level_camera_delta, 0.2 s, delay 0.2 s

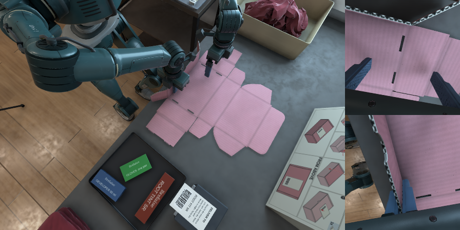R -11 635 357, 0 100 0, 80 0 -60, 3. L 162 619 464, 0 100 -1, 59 1 81, 110. Base. Camera 652, -2 93 36, 100 3 0

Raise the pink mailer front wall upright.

R490498495500500500497 L533460495477500517450 B500500500
